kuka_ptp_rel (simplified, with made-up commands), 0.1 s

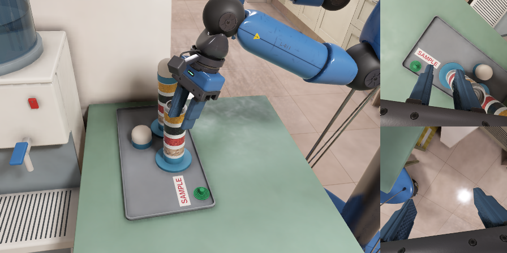R joints -13 16 93 2 -105 117, 535 -105 192, 7 5 -100, 97 -24 6, 94. L joints 25 5 109 -6 -96 -146, 471 423 206, 23 23 -95, 86 -51 9, 34. Torso joints 815. Base. Camera 285 931 625, 24 -74 -63, -93 -35 6

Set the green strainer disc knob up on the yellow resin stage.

L: PTP_REL {A1 1.54, A2 -4.67, A3 2.05, A4 -0.19, A5 5.91, A6 -2.56}
L: GRIP(32.2)
